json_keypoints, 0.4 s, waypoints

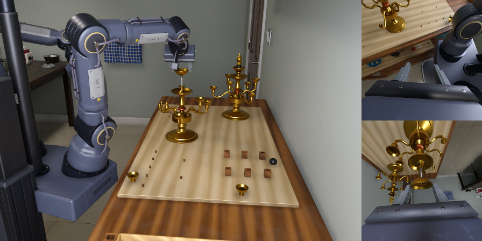R 385 -391 312, 68 18 -71, -26 97 0, 56. L 289 -37 222, -13 -56 -82, -97 24 0, 60. Base. Camera -794 -829 581, 87 33 -36, 35 -94 0
{"right": {"points": [303.6, -412.1, 397.4, 395.3, -427.3, 312.5, 375.7, -353.9, 312.1]}, "left": {"points": [305.4, 30.5, 320.1, 250.4, -27.0, 221.7, 328.4, -46.1, 222.0]}, "base": [0.0, 0.0, 0.000]}

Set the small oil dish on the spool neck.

{"right": {"points": [328.0, -404.6, 393.7, 419.0, -414.9, 309.4, 402.0, -351.0, 309.2]}}
